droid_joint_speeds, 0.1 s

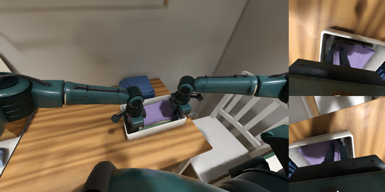R joints 83 65 -102 112 77 -72 -40, 411 -301 822, 6 0 -100, -100 0 -6, 17. L joints 92 -3 -113 84 91 -67 -3, 412 -81 821, 6 0 -100, 100 0 6, 17. Torso joints 362. Base. Head -18 42. Camera 109 -26 1297, 71 -23 -67, -31 -95 0

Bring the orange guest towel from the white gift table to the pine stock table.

[0.02, -0.01, 0.01, 0.03, 0.02, -0.07, 0.02, 0.82, 0.01, 0.01, 0.00, 0.05, -0.01, -0.01, 0.04, 0.82, 0.000, 0.000, 0.000, 0.00, 0.00, 0.00]
